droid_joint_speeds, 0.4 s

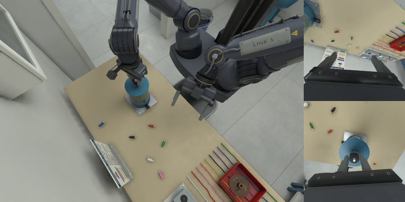R joints 9 43 53 83 -48 87 -145, 483 -76 207, -1 0 -100, 28 -96 0, 35. L joints -38 5 -5 131 -70 50 98, 402 165 206, 60 23 -77, -36 93 -1, 110. Torso joints 516. Base. Camera 619 238 746, -22 -33 -92, -79 62 -3

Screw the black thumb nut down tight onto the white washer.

[0.01, 0.01, 0.02, -0.01, -0.01, 0.01, 0.09, 1.00, 0.00, 0.00, 0.00, 0.00, 0.00, 0.00, -0.01, 0.00, -0.001, 0.000, 0.000, 0.000]
